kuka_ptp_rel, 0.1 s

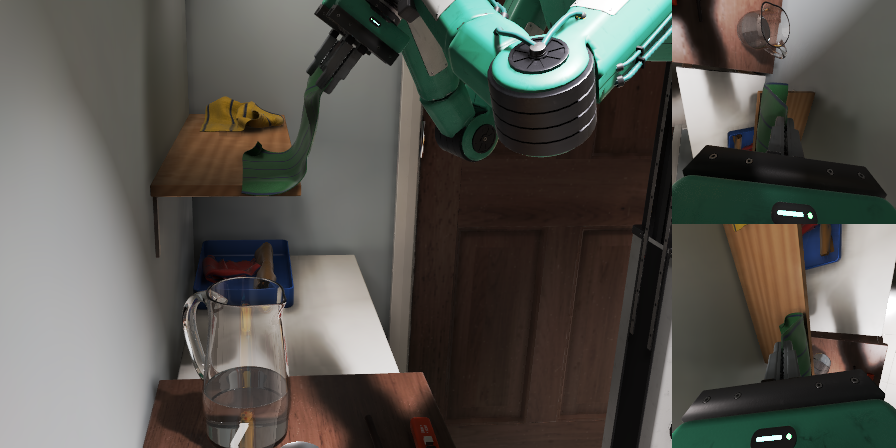R joints 21 -4 -26 125 -10 -114 -70, 543 -89 497, 58 0 -81, -81 -1 -58, 2. L joints 51 32 -60 127 30 -105 -20, 542 113 499, 59 1 -81, 81 1 59, 2. Torso joints 937. Base. Camera 639 1175 618, -10 -95 -30, -99 10 2

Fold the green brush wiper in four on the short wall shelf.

R: PTP_REL {A1 0.10, A2 0.10, A3 0.34, A4 -1.37, A5 0.39, A6 1.06, A7 0.02}
R: GRIP(3.5)
L: PTP_REL {A1 -0.28, A2 0.19, A3 0.00, A4 -1.31, A5 -0.03, A6 1.64, A7 -0.75}
L: GRIP(3.5)
